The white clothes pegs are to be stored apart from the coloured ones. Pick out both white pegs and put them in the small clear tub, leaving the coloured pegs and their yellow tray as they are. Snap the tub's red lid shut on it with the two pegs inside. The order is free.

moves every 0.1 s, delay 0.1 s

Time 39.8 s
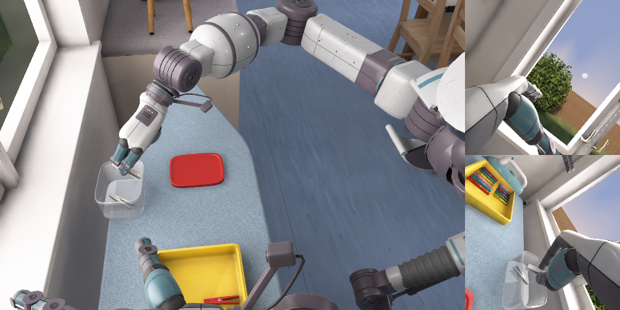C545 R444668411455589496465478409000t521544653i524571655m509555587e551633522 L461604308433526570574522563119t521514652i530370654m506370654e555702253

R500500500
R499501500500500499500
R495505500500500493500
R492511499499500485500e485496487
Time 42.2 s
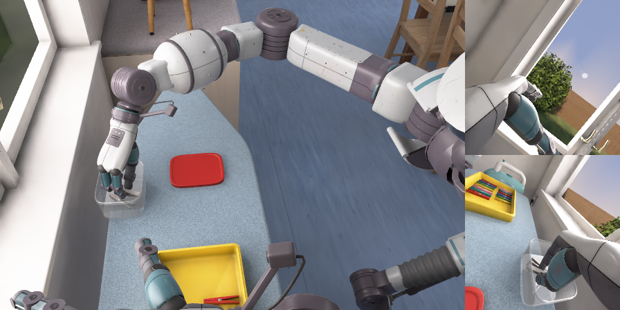C545 R439688411496600492460491409000t521542653i524572655m509555588e537637509 L462604308433526570574522563119t521514652i530370654m506370654e555702253

Rt500495500i499507500m500500501
Ri499506500m500500503
Ri500503500
Rm500500503
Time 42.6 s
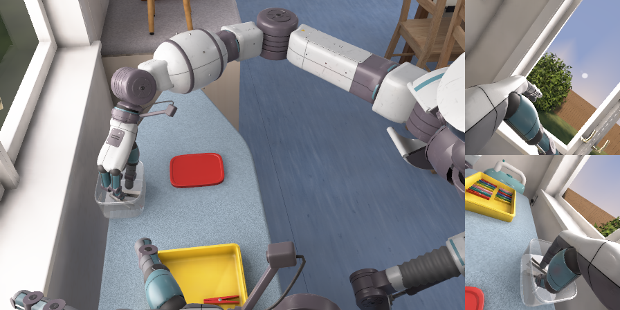C545 R439688411496600492460491409008t521538653i523578655m509555589e537637509 L462604308433526570574522563119t521514652i530370654m506370654e555702253

hold
R500498500m500500502
R500488500
R500475500500499500500
R501463500501496502500e498487497
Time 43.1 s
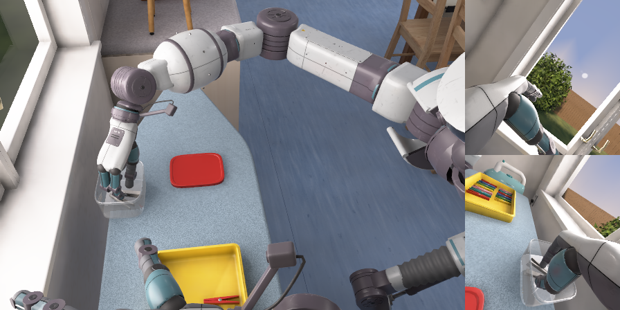C545 R439686411496600492460491409009t521538653i524578655m509555592e537637509 L461604308433526570574522563119t521514652i530370654m506370654e555702253

R503460500502493503500e500484498
R511464504503489505500e502486501
R521472509504486507500e509492509
R534485516504486507500e521497521
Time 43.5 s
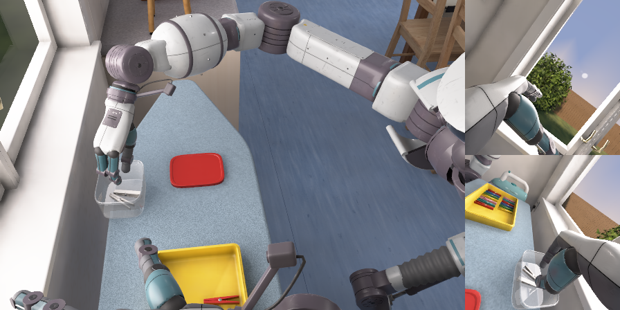C545 R441671411493600494468492406009t521537653i524578655m509555593e537632509 L462604308433526570574522563119t521514652i530370654m506370654e555702253

R544495521504487506500e527501527
R549501524503488505500e533504531
R551505524503489504500e536505531
R549503523503490504500
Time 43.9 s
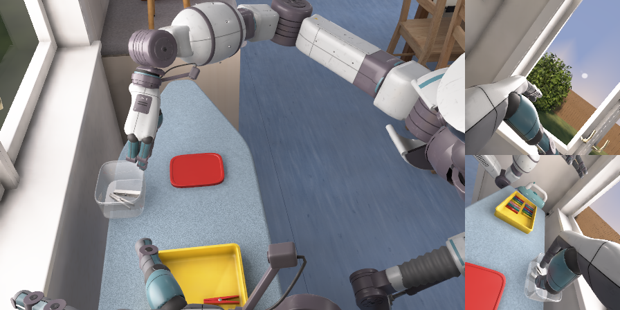C545 R456668418484599497487495401009t521537653i524578655m509555593e547632519 L462605308433526570575521563119t521514652i530370654m506370654e554702253

R550503523503490504500
R549504523503490503500 L501501500
R545504521503490503500
R536504517502492502500
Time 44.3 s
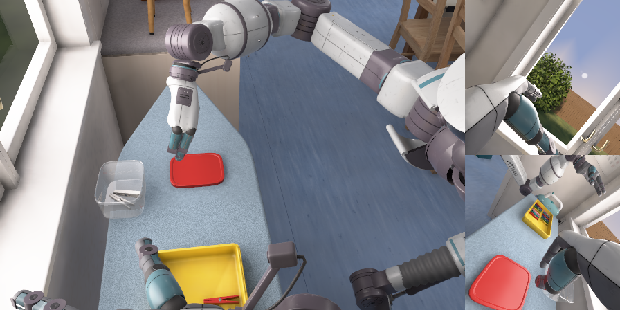C545 R473668426478597499499498400009t521537653i524578655m509555593e563634530 L462604308433526570575522563119t521514652i530370654m506370654e555702253

R528503513502494502500e523500513
R516502508
hold
R500501500
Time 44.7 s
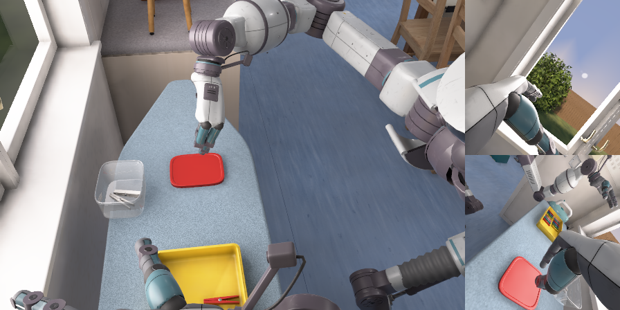C545 R487669432473596499509502400009t521537653i524578655m509555593e573635535 L462604308433526570574522563119t521514652i530370654m506370654e555702253

hold
R500500500
Rt500499500i500503500m500500501
Rt500488502i500515502m499501514
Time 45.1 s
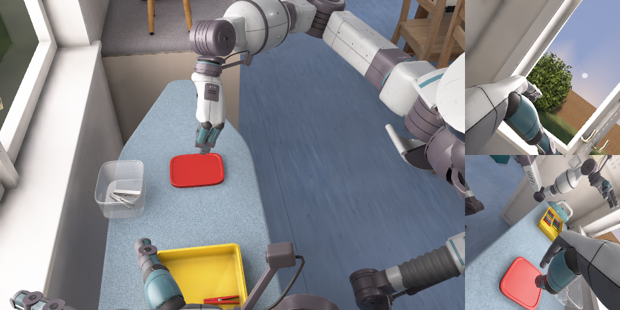C545 R487670432474597499509502400009t521537653i524578655m509555593e573635535 L461604308433526570574522563119t521514652i530370654m506370654e555702253

Rt500471503i502533502m498514539
Rt500459500i504539500m497550556
Rt501465498i506535497m498565546
Rt501475496i505520496m499553521
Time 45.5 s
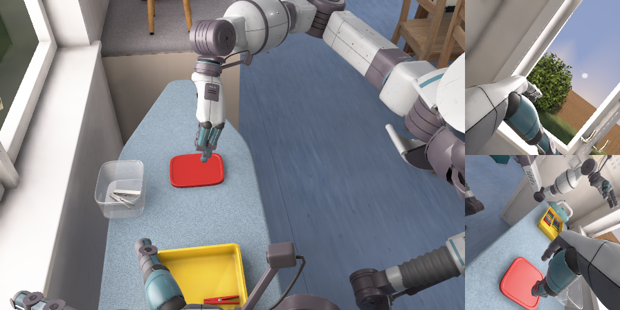C545 R488670432474597499509502400058t521511656i525610658m507569634e573635535 L462604308433526570574522563119t521514652i530370654m506370654e555702253

Rm500528503
Rm500515499
hold
hold
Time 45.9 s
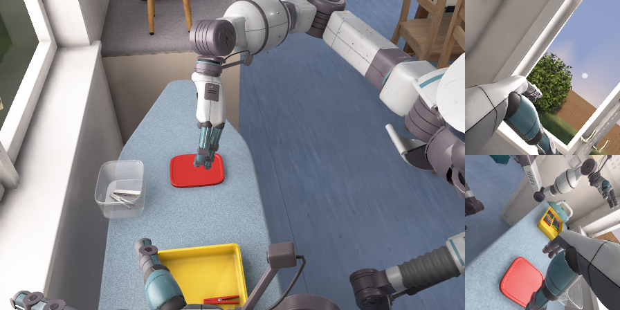C545 R488670432474597499509502400119t522487652i530627654m506625655e573635535 L462604308433526570574522563119t521514652i530370654m506370654e555702253

Rm500502500
hold
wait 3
R495510500500500494500
R491520500500500487500
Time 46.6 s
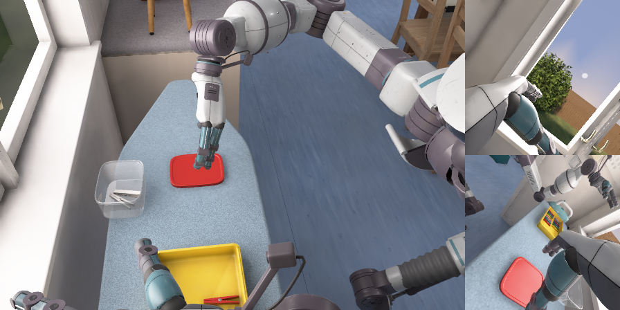C545 R488670432474597499509502400119t522487652i530627654m506630655e573635535 L462604308433526570574522563119t521514652i530370654m506370654e555702253

R487529500500500482500
R487530500500500482500
R490531500500500487500
R495530500500500494500
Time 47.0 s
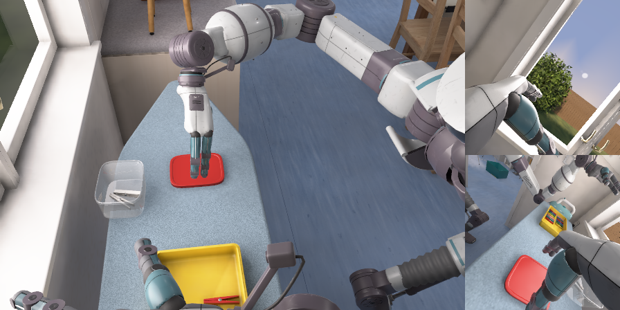C545 R484679432495600499509499400119t522486652i530627654m506630655e564637531 L461604308433526570574522563119t521514652i530370654m506370654e554702253

R498525500e498504499
R500520500
R500513500
R500511500
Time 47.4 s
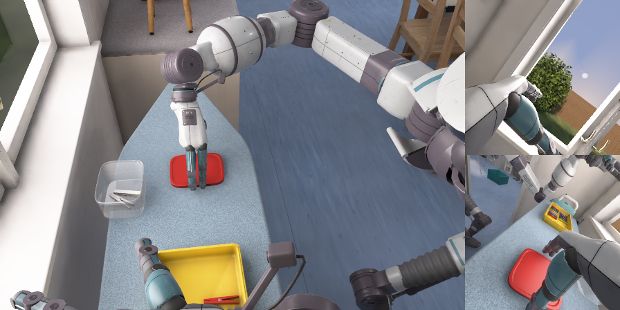C545 R483689432500600498509498400119t522486652i530627654m506630655e562639529 L462604308433526570574522563119t521514652i530370654m506370654e555702253

hold
R500504501
hold
hold
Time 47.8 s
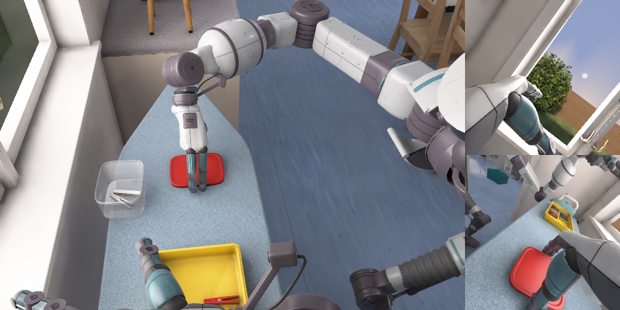C545 R483691432500600498509498400119t522487652i530627654m506631654e562640530 L462604308433526570574522563119t521514652i530370654m506370654e555702253

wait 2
Rt499503501i500501500m500499501
Rt500508501i500497500m500495500
Rt500509501i500496500
Ri500495500
Rt500503501i500501500m500493501
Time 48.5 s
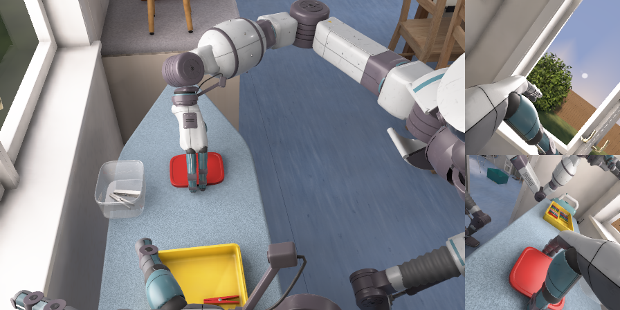C545 R483691433500600498509498400117t522490652i530624654m506629654e562640530 L462604308433526570574522563119t521514652i530370654m506370654e555702253

hold
Rm500493501
hold
Rm500494501
Rm500494501
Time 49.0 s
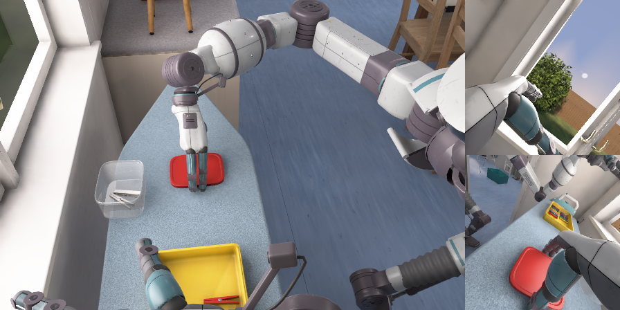C545 R483691432500600498509498400116t521490653i530626654m506626654e562640530 L462604308433526570574522563119t521514652i530370654m506370654e555702253

hold
Ri500499500
Rm500494500
hold
Rm500494501
Rt500506502i500497501m500498501
Rt500510502i500495501m500497501
Rt500513503i500493502m500496501
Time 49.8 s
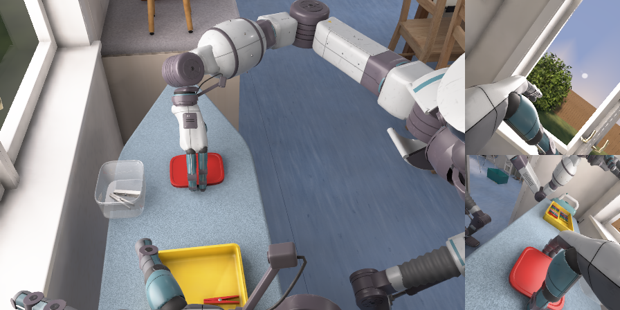C545 R483691432500600498509498400115t522490653i530625654m506625654e562640530 L462604308433526570574522563119t521514652i530370654m506370654e555702253

Rt500512502m500495501
R500503500
R500501500
R500496500500501499500
R500489500500503499500
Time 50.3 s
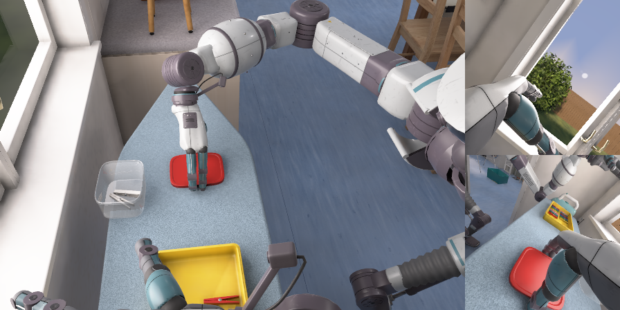C545 R483691432500600498509498400112t521492653i530624655m506625654e562640530 L462604308433526570574522563119t521514652i530370654m506370654e555702253

R500480500500506500500
R501472500500508501500
R501462500500511500500e506487503
R499453499500514500500e508484504
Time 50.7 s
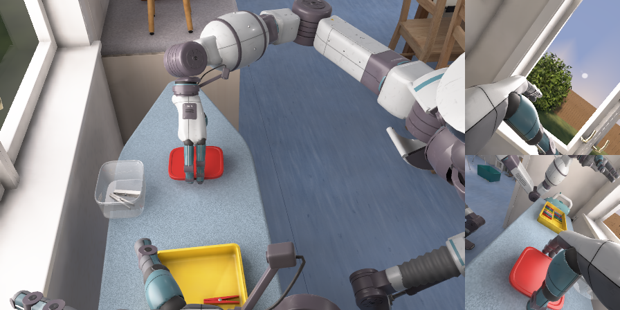C545 R483683432500600498501498400112t522492653i530624655m506625654e564639531 L462604308433526570574522563119t521514652i530370654m506370654e555702253

R495457497500517500500
R491471494500518500500
R488487493500519500500
R484495492499520501500
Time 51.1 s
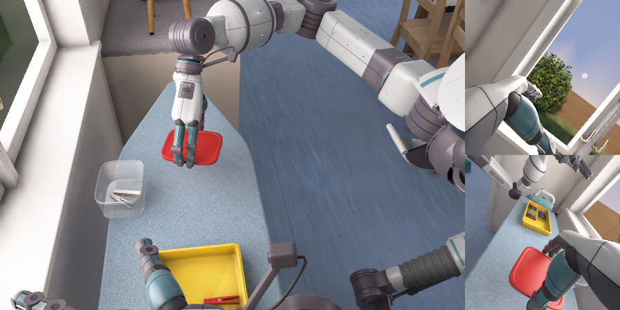C545 R481668431500600499477499403112t522492653i530624655m506625654e565633531 L462604308433526570574522563119t521514652i530370654m506370654e555702253

R484499491499520501500
R483499490499520501500
R483499489500520500500e494493495
R483500490500520501500e493490494
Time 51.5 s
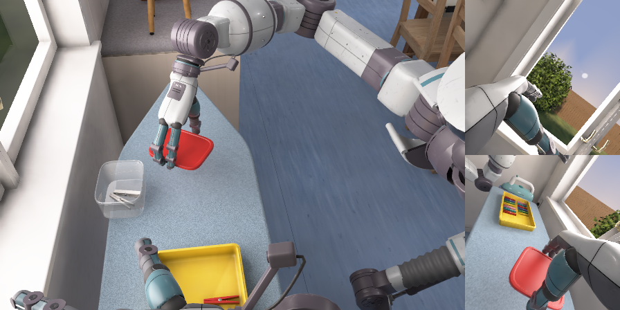C545 R474667428499600498451498413112t522492653i530624655m506625654e564632530 L462604308433526570574522563119t521514652i530370654m506370654e555702253

R483501490500520501500
R483501491500520501500
R483500490500520501500
R483501490500520501500
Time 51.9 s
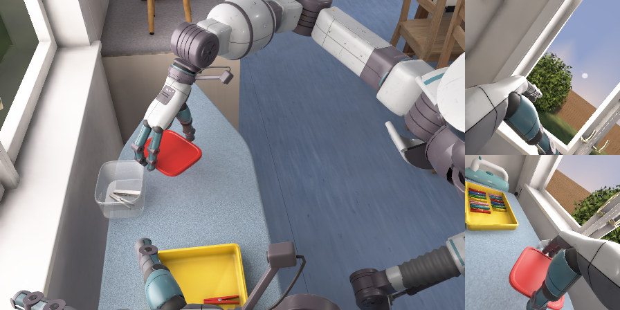C545 R468667424499600499431498427112t522492653i530624655m506625654e561629528 L462604308433526570574522563119t521514652i530370654m506370654e555702253

R483501490500520501500
R482501490500520501500
R482500490500520501500e484489486
R483500489500520501500
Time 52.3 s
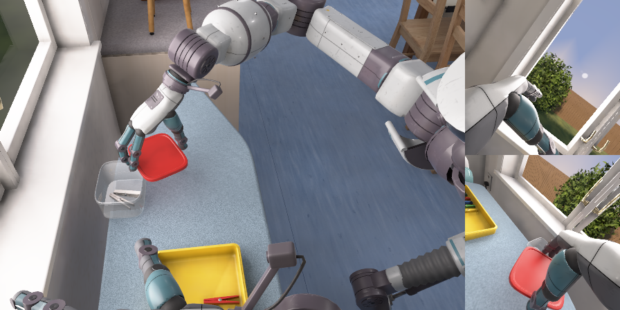C545 R460667420498600499412498452112t522492653i530624655m506625654e555627524 L462604308433526570574522563119t521514652i530370654m506370654e555702253

R483500490500520500500
R483501490500520500500
R483501490501520500500
R483501490501520501500
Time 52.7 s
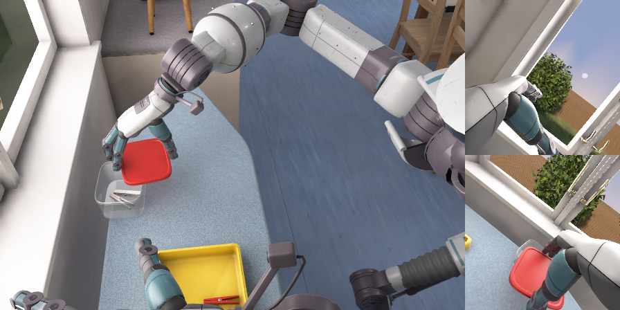C545 R453667417498600499402498478112t522492653i530624655m506625654e548623518 L462604308433526570574522563119t521514652i530370654m506370654e554702253

R487500492501515501500
R493500496
hold
hold
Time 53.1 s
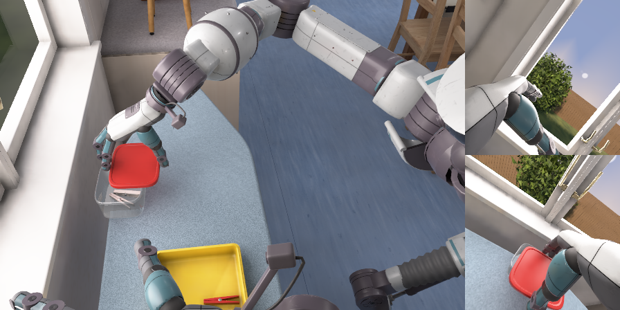C545 R448667414497600500400498495112t522492653i530624655m506625654e541621511 L461604308433526570574522563119t521514652i530370654m506370654e554702253

L500500501
R498501499
R490505494e493497492
R482508490
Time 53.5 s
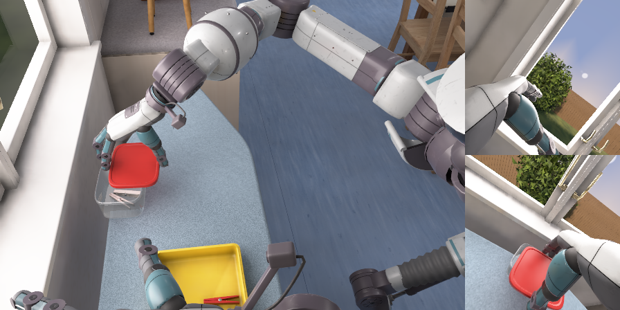C545 R448668414497600500400497495112t522492653i530624655m506625654e541621511 L462604308433526570574522563119t521514652i530370654m506370654e554702253

R479510487501500499500
R480511489 L500501499
R486511492
R492510496
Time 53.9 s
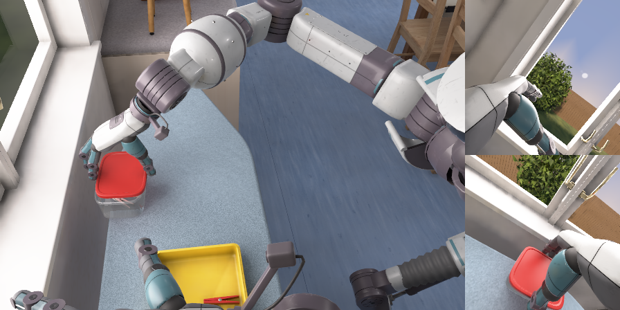C545 R440672410499600501400499495112t522492653i530624655m506625654e535621505 L461604308433526570574522563119t521514652i530370654m506370654e555702253

hold
L500500500
R500500500
hold
hold
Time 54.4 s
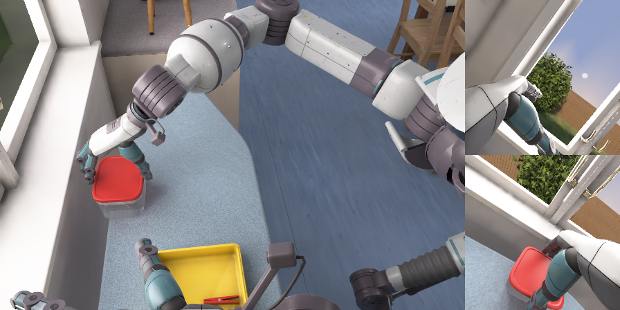C545 R439674409498600501400498495112t522492653i530624655m506625654e534622504 L462604308433526570574522563119t521514652i530370654m506370654e555702253

R500501500500501500500
R499503500
R499506500501501499500
R499507500
R499507500e499498498
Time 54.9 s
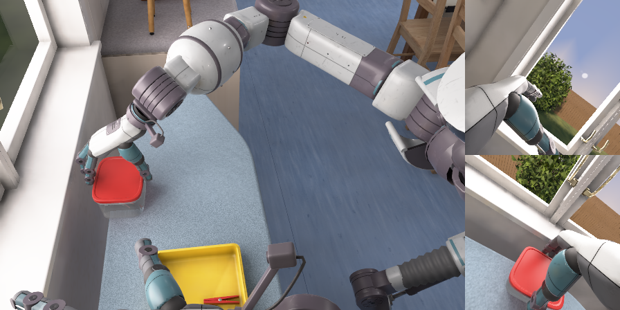C545 R438675409499600502400499496112t522492653i530624655m506625654e533623504 L462604308433526570574522563119t521514652i530370654m506370654e555702253

R500507500
R500506500
R500508500
hold
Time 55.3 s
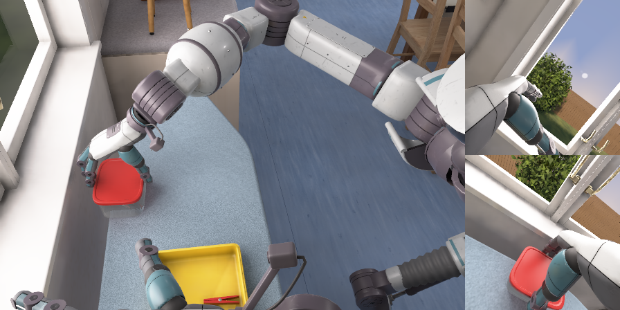C545 R438676409499600502400499496112t521492653i530624655m506625654e533622503 L462604308433526570574522563119t521514652i530370654m506370654e554702253

R500508500
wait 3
R500508501t501519503i499488502m500493500
R500509501t502530503i499480503m500489501
R500511501t502534503i499478503m500487501
R499513500t502534503
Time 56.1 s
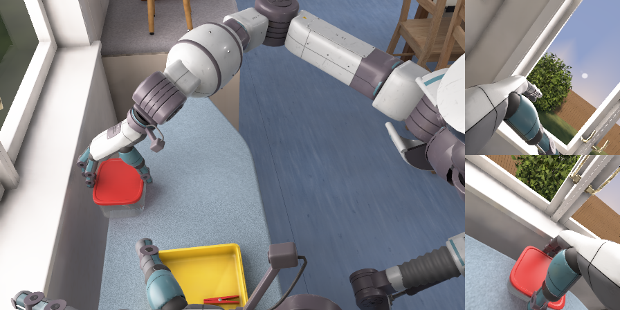C545 R438677409498600502400498496111t521493653i530624655m506624654e533623503 L462604308433526570574522563119t521514652i530370654m506370654e554702253

R499515500
R499517501t501535503
R499518501
R499519501500500499500
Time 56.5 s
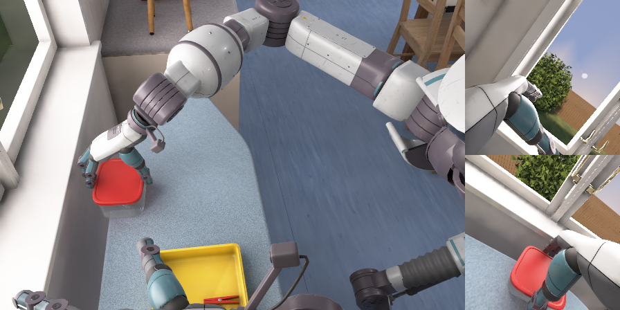C545 R438678409498600502400498496111t521493653i529624655m506624654e533623503 L462604308433525570574522563119t521514652i530370654m506370654e554702253

hold
hold
hold
R499510501t502532503i500480503m500489501
R499504501t502528503i500483503m500491501
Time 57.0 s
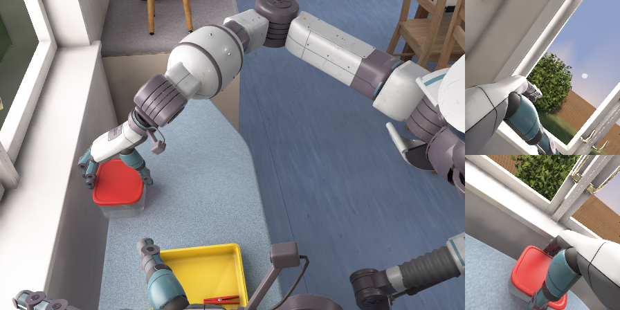C545 R438678409498600502400498496112t520492653i529624655m505624654e533624504 L462604308433525570574522563119t521514652i530370654m506370654e554702253

R499498501t501524503i500485503
R500493501t501522503i500486502m500492500
R500491501t501520503i500487502m500493500
R500489500t501519503i500488502e501494500
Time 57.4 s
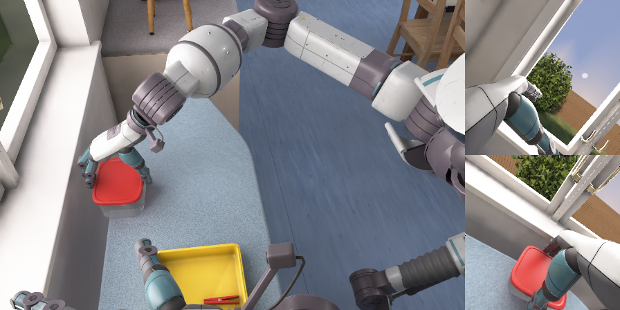C545 R438678409499600502400499496112t521493653i529625655m505625655e533624504 L461604308433526570574522563119t521514652i530370654m506370654e554702253

Rt500518503e500493498
hold
R500502500t500518503i500489503m500494501
Rt500517503
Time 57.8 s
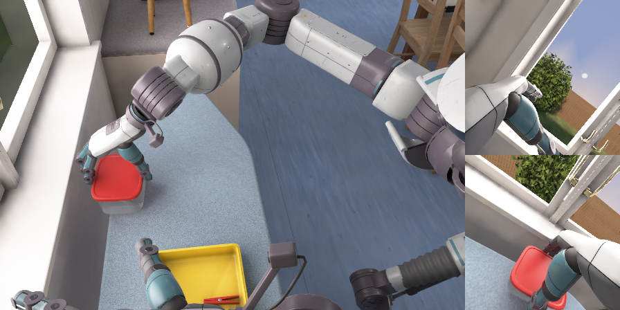C545 R438675409499600502400499496112t521492653i530624654m505625654e533622503 L462604308433526570574522563119t521514652i530370654m506370654e555702253

hold
hold
Ri500489502
hold
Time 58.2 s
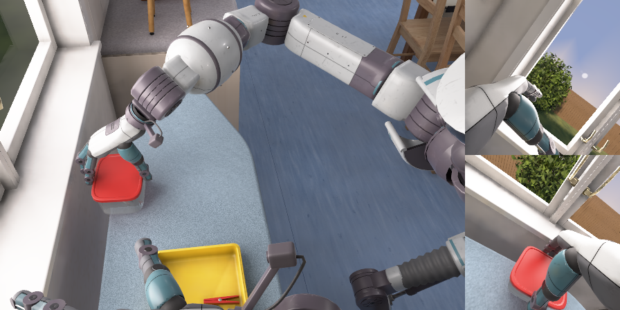C545 R438674409499600502400499496113t521492653i530625655m505625655e533622503 L462604308433526570574522563119t521514652i530370654m506370654e554702253

R503501501m501494500
R510501501
R514503502
R514506501
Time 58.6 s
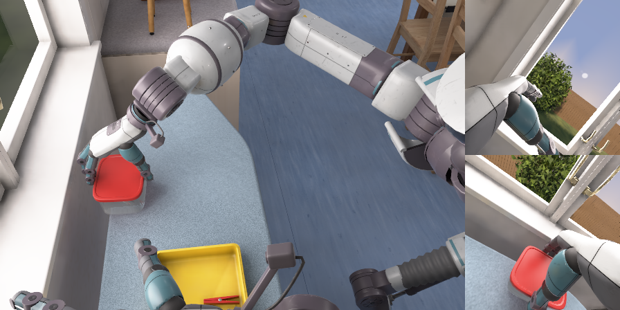C545 R439675409499600502400499496112t521492653i530624655m506625655e534622504 L461604308433526570574522563119t521514652i530370654m506370654e554702253

R509508501
R504508500
R501506500
R500504500
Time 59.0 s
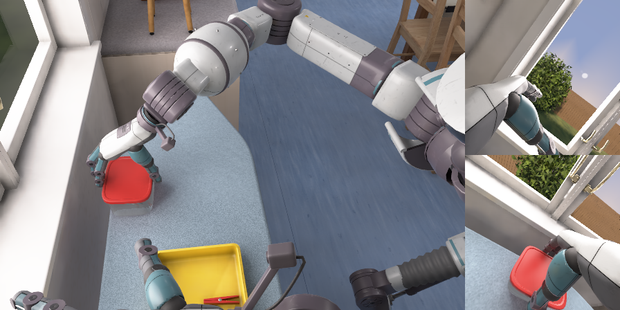C545 R444677410499600502400499496112t521492653i530624655m506625654e536623506 L462604308433526570574522563119t521514652i530370654m506370654e554702253

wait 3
R500503500t500513502i500492501m500496500
Rt500504501i500498501m500499500
Rt500499500i500501500m500501500
hold
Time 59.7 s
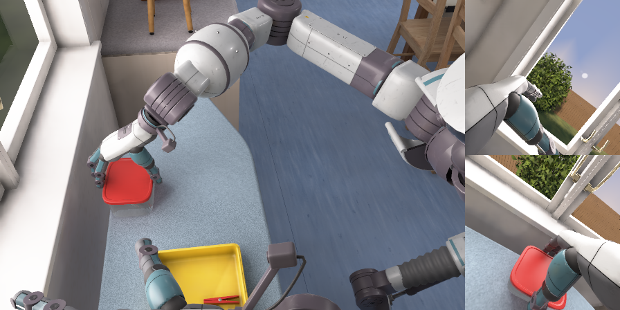C545 R444678410498600502400499496113t521491653i530625654m506625654e536624506 L462604308433526570574522563119t521514652i530370654m506370654e554702253

Ri500500501m500501500
R500501500t500501500i500501500m500501500
Rt500499499i500502499m500503500
R500498500t500497499i500502499m500504500
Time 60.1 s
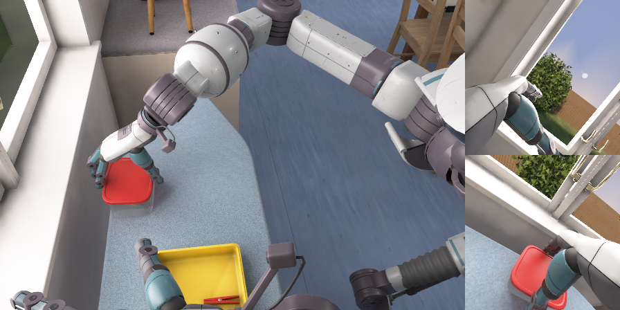C545 R444678410499600502400499496118t521489653i530628654m506626654e536624506 L462604308433526570574522563119t521514652i530370654m506370654e554702253

R500492500t500496499
R500484500
R501472500t501500500e502487499
R505464501500500501500e505483501
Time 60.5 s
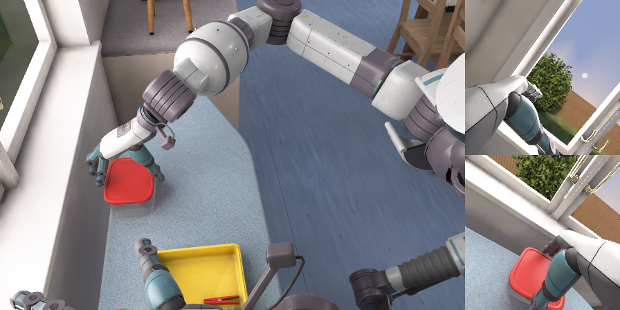C545 R444675410499600502400499496119t521485651i530626655m506630654e536623506 L461604308433526570574522563119t521514652i530370654m506370654e554702253

R514459502499500507500e513484510
R525460503499500513500
R533460504498500518500
R537463505498500519500
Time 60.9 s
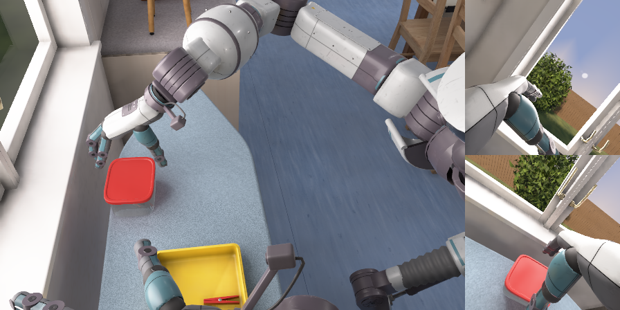C545 R448660410490599501401490496119t521486652i530626655m506630654e540617510 L461604308433526570574522563119t521514652i530370654m506370654e555702253

R533469504498500516500
R526476503498500512500e519499516
R514487501499500507500e511497508
R505496500
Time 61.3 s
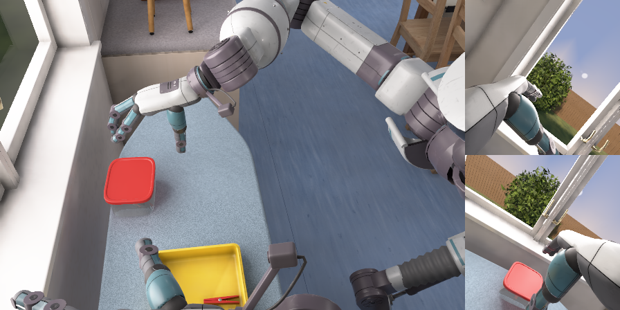C545 R460647411467594499406467497119t522486652i530626655m506630654e550617518 L462604308433526570574522563119t521514652i530370654m506370654e555702253

hold
R499500500
hold
hold
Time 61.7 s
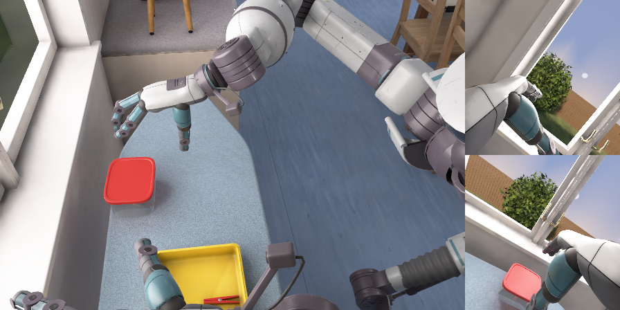C545 R461646411465594499406465497119t522486652i530626655m506630654e551617519 L461604308433526570574522563119t521514652i530370654m506370654e554702253

R500500500
hold
hold
hold
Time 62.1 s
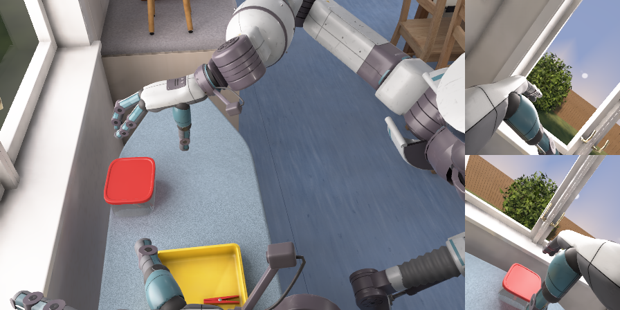C545 R461646411465594499406465497119t522486652i530626655m506630654e551617519 L462604308433526570574522563119t521514652i530370654m506370654e555702253

hold
hold
hold
hold
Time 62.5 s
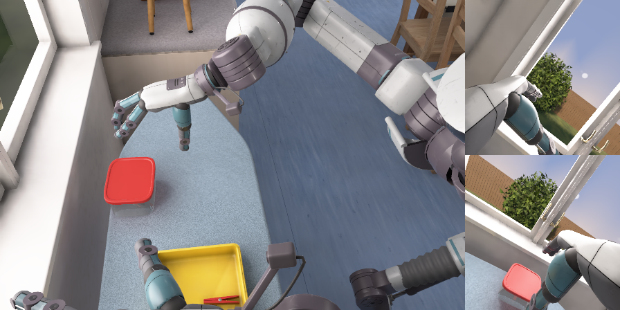C545 R462646411465594499406465497119t522486652i530626655m506630654e551617519 L462604308433526570574522563119t521514652i530370654m506370654e555702253

hold
hold
hold
hold
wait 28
done
